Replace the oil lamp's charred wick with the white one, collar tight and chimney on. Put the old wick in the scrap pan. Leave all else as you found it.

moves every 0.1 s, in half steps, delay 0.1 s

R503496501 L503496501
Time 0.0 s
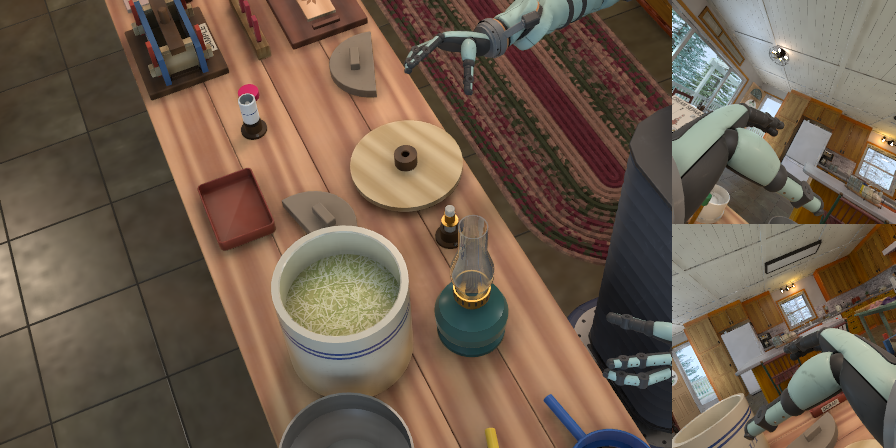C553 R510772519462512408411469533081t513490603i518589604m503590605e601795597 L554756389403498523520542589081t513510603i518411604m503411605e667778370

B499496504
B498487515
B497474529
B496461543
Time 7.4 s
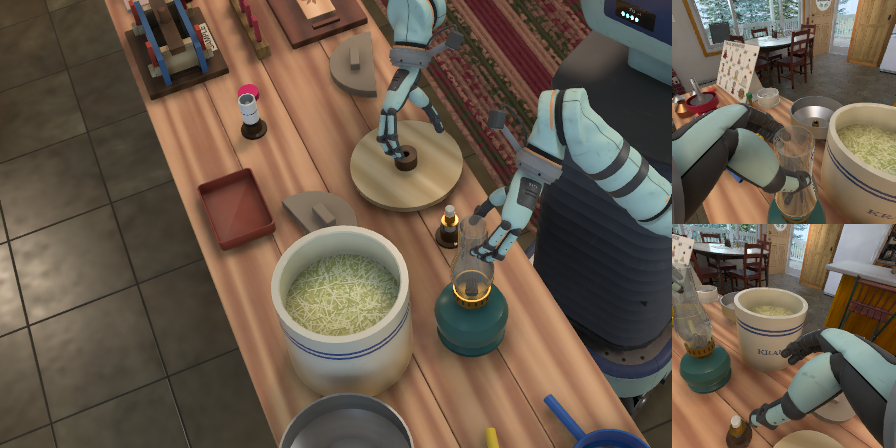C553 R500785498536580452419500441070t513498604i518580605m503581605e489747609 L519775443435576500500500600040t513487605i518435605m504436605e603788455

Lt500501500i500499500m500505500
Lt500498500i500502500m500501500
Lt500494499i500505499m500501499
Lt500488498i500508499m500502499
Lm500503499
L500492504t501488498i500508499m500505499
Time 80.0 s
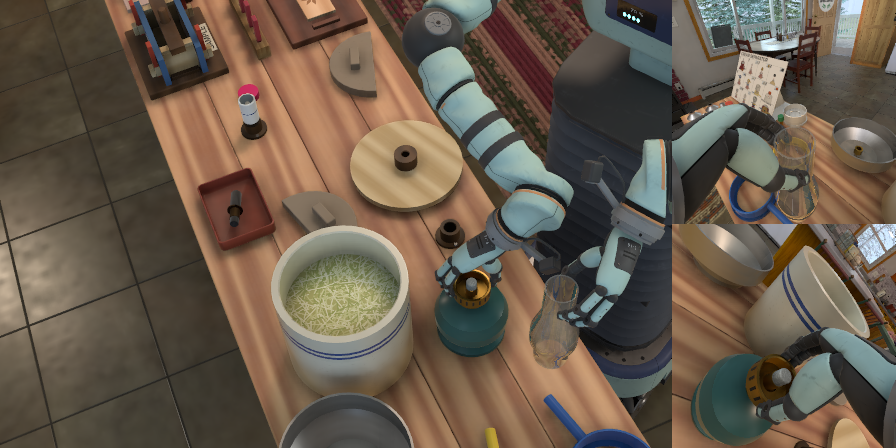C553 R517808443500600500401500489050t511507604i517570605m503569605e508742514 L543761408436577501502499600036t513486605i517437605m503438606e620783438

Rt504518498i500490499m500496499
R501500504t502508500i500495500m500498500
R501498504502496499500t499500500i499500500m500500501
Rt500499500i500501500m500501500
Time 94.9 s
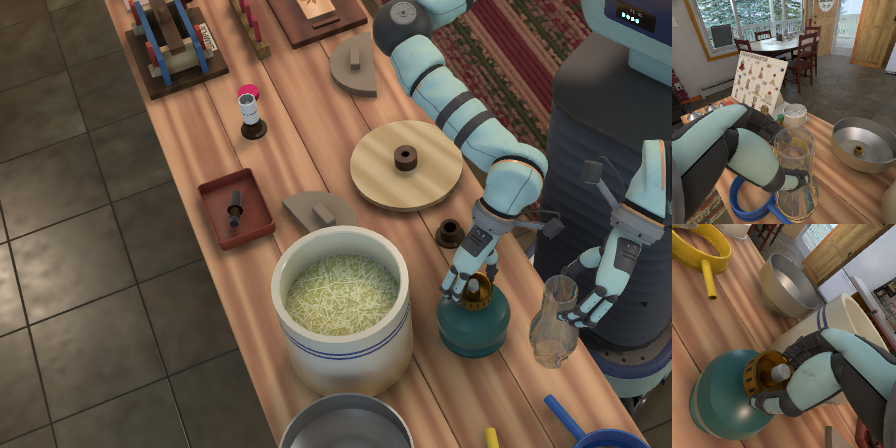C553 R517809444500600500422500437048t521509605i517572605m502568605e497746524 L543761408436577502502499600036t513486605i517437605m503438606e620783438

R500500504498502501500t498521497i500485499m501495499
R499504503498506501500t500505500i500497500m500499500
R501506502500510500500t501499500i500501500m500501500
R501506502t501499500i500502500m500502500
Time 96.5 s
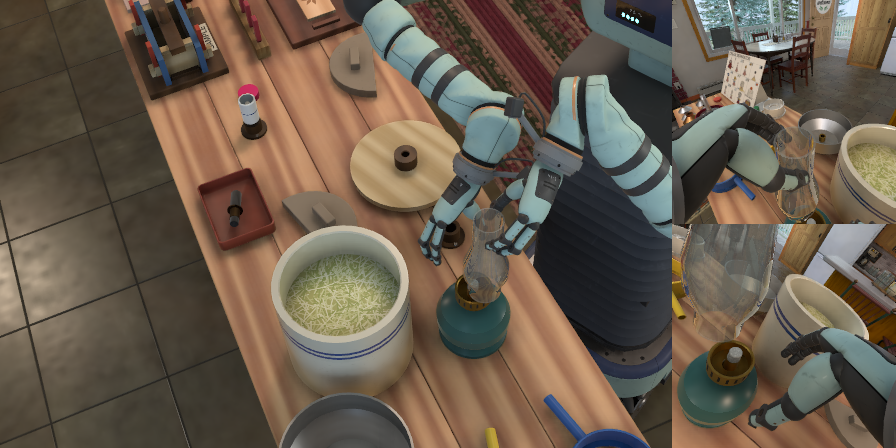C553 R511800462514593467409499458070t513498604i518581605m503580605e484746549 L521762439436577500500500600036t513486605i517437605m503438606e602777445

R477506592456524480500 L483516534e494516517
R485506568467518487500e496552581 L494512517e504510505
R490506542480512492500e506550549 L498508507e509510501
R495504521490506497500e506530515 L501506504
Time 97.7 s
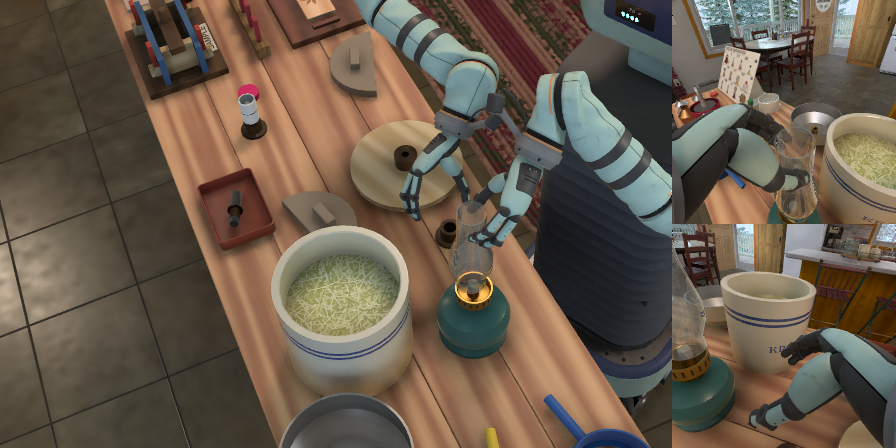C553 R508801476517579442404500472070t513498604i518581605m503580605e481756572 L518767443435576500500500600036t513486605i517437605m503438606e601778446

L506510500
L506514500
L503516503
L501516504
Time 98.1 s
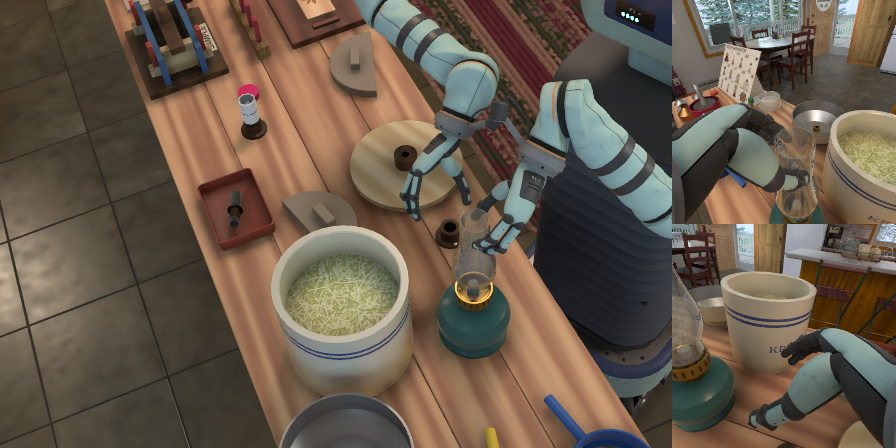C553 R508801476517579442404500472070t513498604i518581605m503580605e481756572 L519770442435576500500500600036t513486605i517437605m503438606e603781448

L502518506
L500514506
L500510506
L502506506
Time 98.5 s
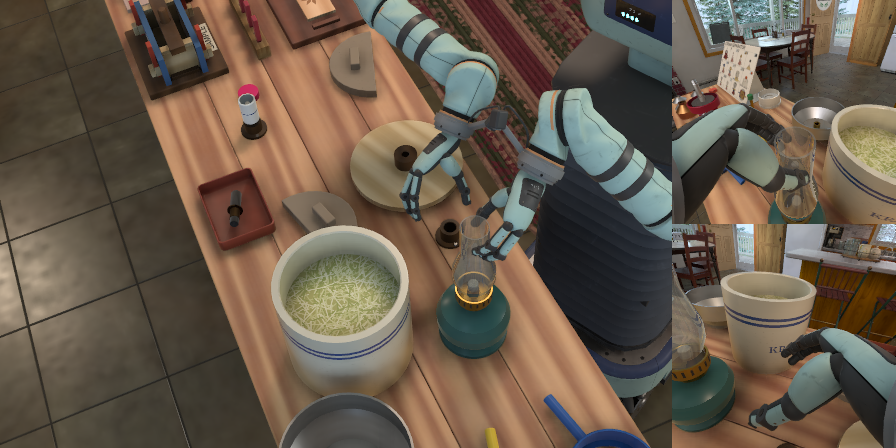C553 R508801476517579442404500472070t513498604i518581605m503580605e481756572 L519774442435576500500500600036t513486605i517437605m503438606e604784449

hold
hold
hold
L500498504497498499500t500492499i500505500m500502499
L500498504497496499500t500498500i500501500m500501500
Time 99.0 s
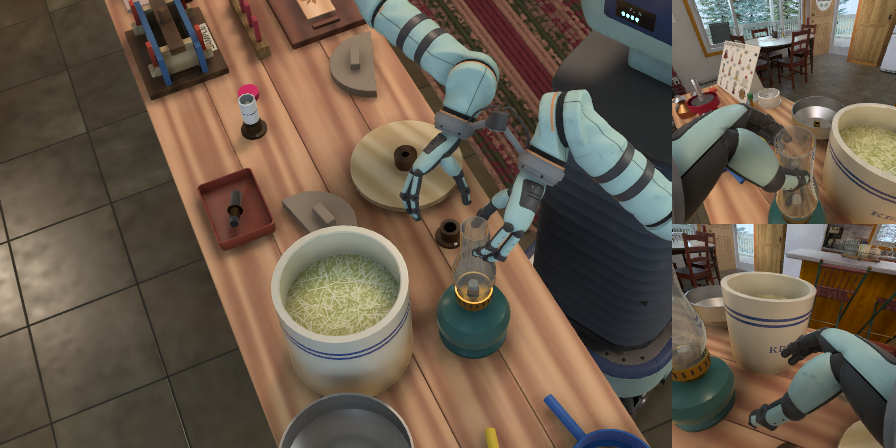C553 R508801476517579442404500472070t513498604i518581605m503580605e481756572 L519775442435576500499500600036t513486605i517437605m504438605e604784449

L500498504500496500500t500501500i500499500m500499500
Lt500502500i500499500m500499500
Lt500502500i500498500m500498500
Lt500502500i500497500m500497500
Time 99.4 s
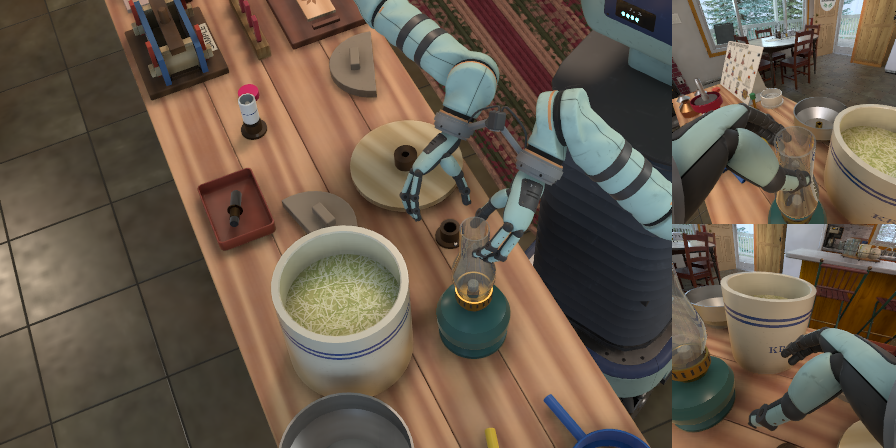C553 R508801476517579442404500472070t513498604i518581605m503580605e481756572 L519775442436576498497500600040t513488605i517435606m503437606e604784449

L506492504t500506500i500494500m500492500
L513484506t500510500i500489500m500487500
L521472505t500513500i500487500m500485500
L530462506
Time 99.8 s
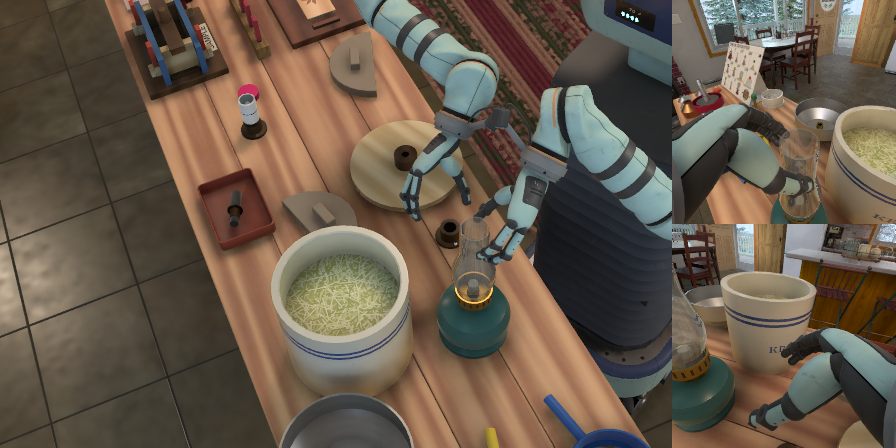C553 R508801476517579442404500472070t513498604i518581605m503580605e481756572 L522772442435576498497500600061t513497605i518424606m503425606e605782447

L538448505t500505499
L544436505500502500500
L551430506
L554432508501502497500
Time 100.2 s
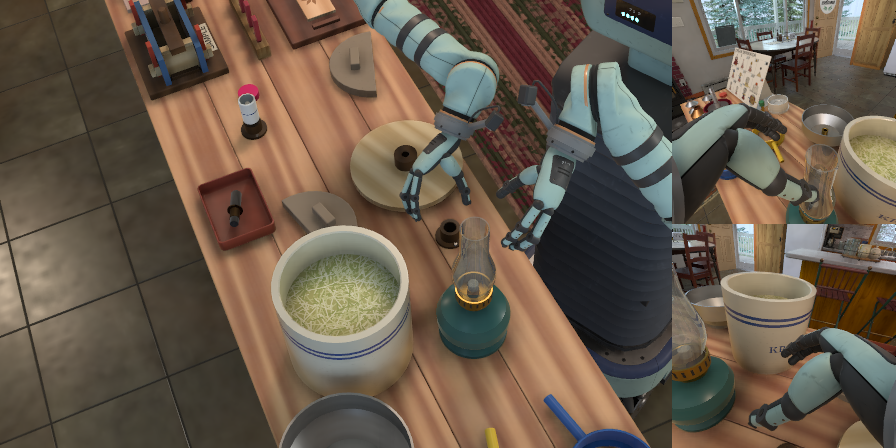C553 R508801476517579442404500472070t513498604i518581605m503580605e481756572 L531759442435576499498500600070t513502604i518419606m503419606e608770436

L545448507501502497500
L530466506500502500500
L515482507
hold
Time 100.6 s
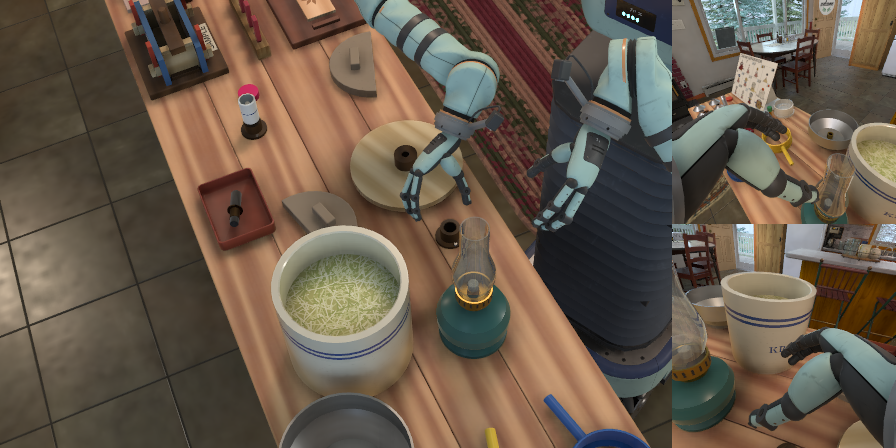C553 R508801476517579442404500472070t513498604i518581605m503580605e481756572 L539752442435576500499500600071t513502604i518419606m503419606e612760429

hold
hold
L500496506
hold
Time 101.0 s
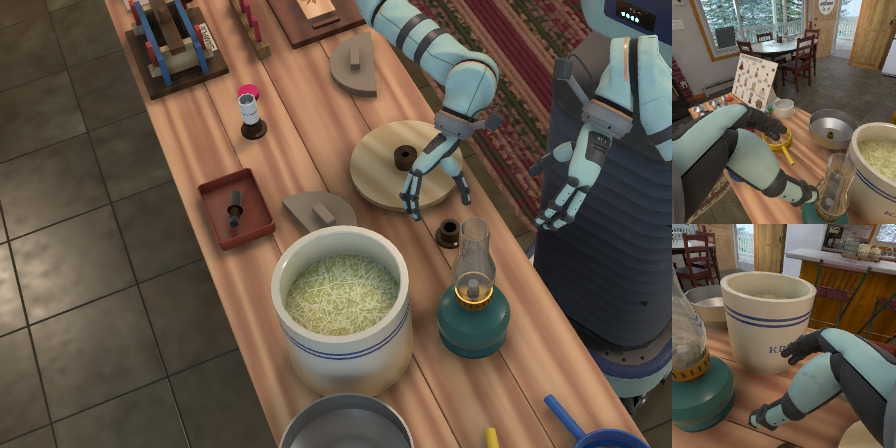C553 R508801476517579442404500472070t513498604i518581605m503580605e481756572 L539752442435576500499500600071t513502604i518419606m503419606e612760429

hold
hold
hold
hold
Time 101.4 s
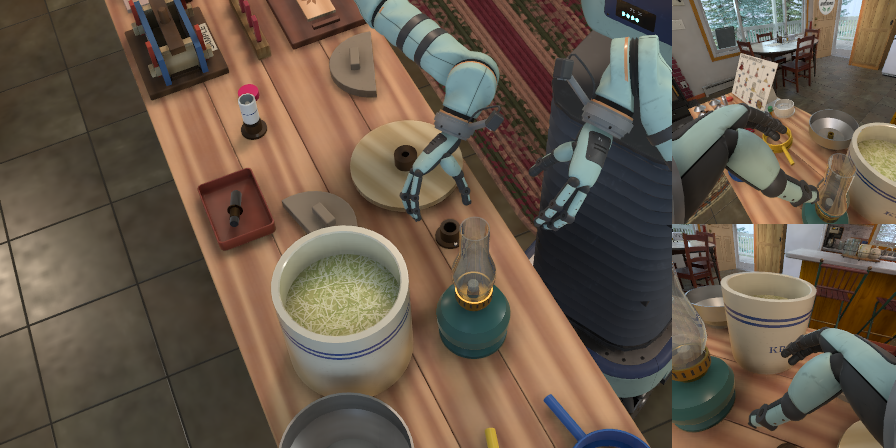C553 R508801476517579442404500472070t513498604i518581605m503580605e481756572 L539752442435576500499500600071t513502604i518419606m503419606e612760429

hold
hold
hold
hold
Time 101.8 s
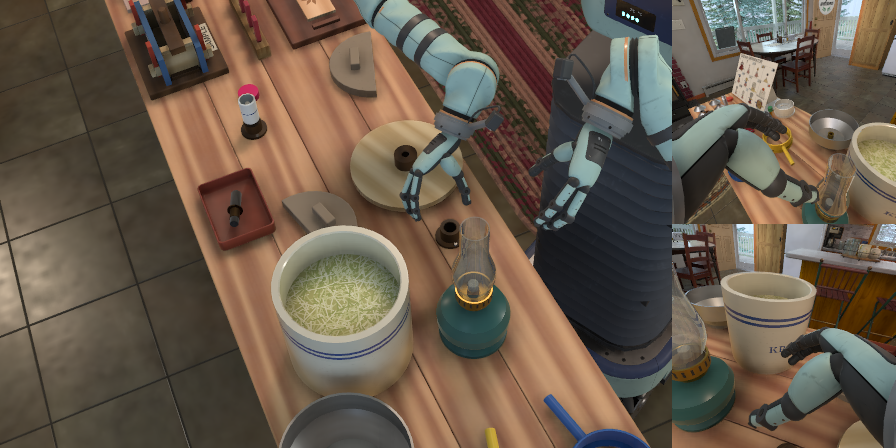C553 R508801476517579442404500472070t513498604i518581605m503580605e481756572 L539752442435576500499500600071t513502604i518419606m503419606e612760429

done
